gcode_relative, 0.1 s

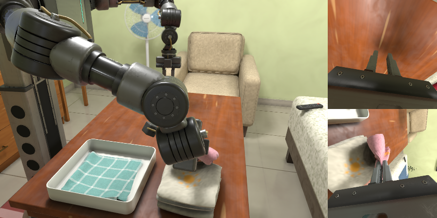R 601 -406 140, 10 80 -59, 8 59 81, 4. L 473 164 101, 0 -14 -99, 100 -2 0, 24. Camera 603 -952 510, -12 89 -44, 99 13 0

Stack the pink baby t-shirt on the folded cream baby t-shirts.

T1 G91 G1 X-0.4 Y-0.9 Z-3.0 A0.0 B0.0 C0.0 S6.0
